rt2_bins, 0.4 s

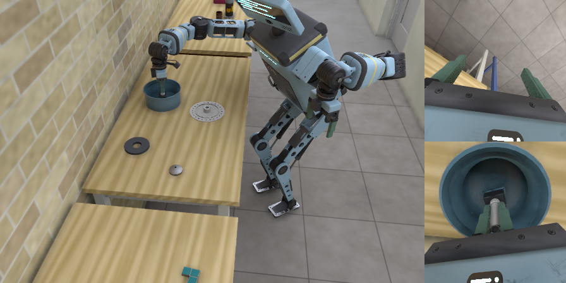R 658 -184 78, 0 -1 -100, 18 98 -1, 15. L 288 557 256, 0 0 -100, 0 100 0, 110. Base. Camera 1069 1379 1081, -31 -70 -65, -91 40 0

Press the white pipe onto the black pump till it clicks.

0 128 128 126 128 128 128 185 128 128 128 128 128 128 0 128 128 128
